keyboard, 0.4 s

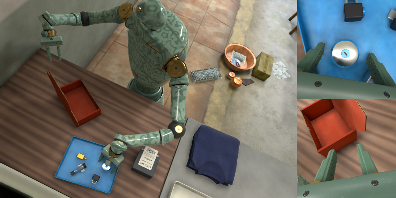R -356 1024 778, 21 66 -72, -96 1 -27, 39. L -17 1203 236, -29 89 -36, -77 1 64, 80. Base. Camera 1226, 15 86 48, 98 -18 0

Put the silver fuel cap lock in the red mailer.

L> x40
